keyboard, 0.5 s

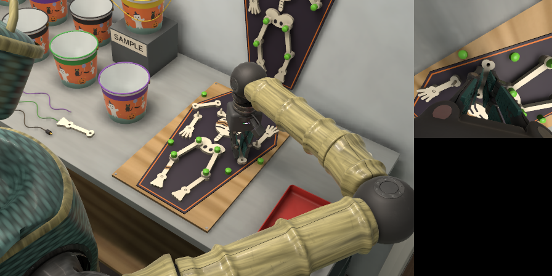R 135 1024 1003, 0 100 1, -98 0 -18, 11. Camera 1057, 3 70 71, 100 -5 0

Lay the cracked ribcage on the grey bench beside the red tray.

> a1 f4 s3 z17
